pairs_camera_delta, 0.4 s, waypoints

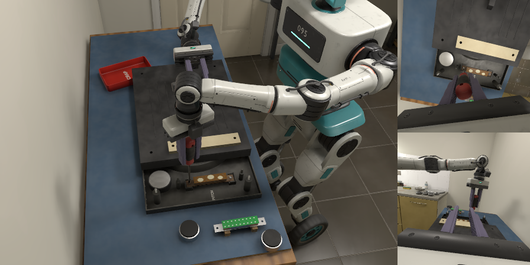R 6 -152 1214, 17 76 -62, -99 12 -12, 32. L -27 68 1094, -1 67 74, 86 -38 36, 33. Base. Camera 1020, 1 -67 -74

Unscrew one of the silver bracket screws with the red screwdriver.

R: position x=+0 y=+0 z=+0 rotation rx=+0.7 ry=+0.0 rz=+0.1 | L: position x=+0 y=+1 z=+3 rotation rx=+0.5 ry=-34.7 rz=-38.6 grip=-14 | base forward=+0 left=+0 turn_left=+0.0
